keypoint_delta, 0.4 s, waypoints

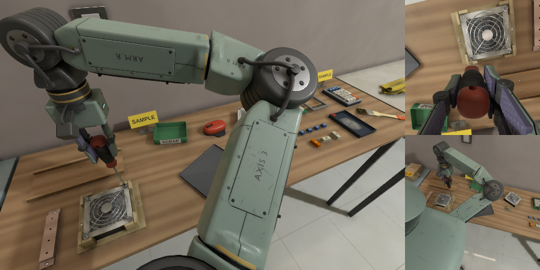R -235 334 294, 0 100 0, -98 0 -19, 31. Base. Head -20 44. Camera 538, 0 69 72, 100 0 0

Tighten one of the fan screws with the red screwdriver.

R498502504481500461520500538 B500500500
